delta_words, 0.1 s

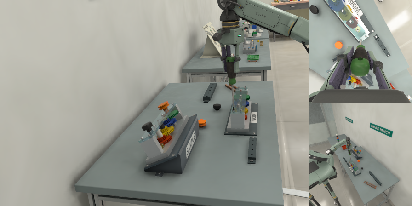R 266 296 1206, 0 100 -1, 56 -1 -83, 33. Base. Camera 568, -4 32 95, 99 11 0

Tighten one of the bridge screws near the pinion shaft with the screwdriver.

R right 2 down 3 near 2 tipaway 1 cw 30 close 32 B500500500
